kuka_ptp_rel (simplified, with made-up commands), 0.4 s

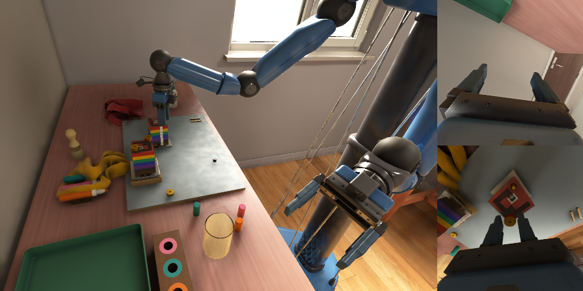R joints 12 37 72 0 -109 -167, 627 -335 138, 0 0 -100, -42 -91 0, 33. L joints 17 -14 144 0 -57 8, 489 343 307, 91 28 -31, -33 93 -13, 94. Torso joints 843. Base. Camera 741 495 626, -32 -74 -59, -94 33 9

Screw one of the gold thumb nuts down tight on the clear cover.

R: PTP_REL {A1 -0.05, A2 -0.11, A3 0.15, A4 -0.01, A5 -0.05, A6 -0.06}
R: GRIP(0.2)
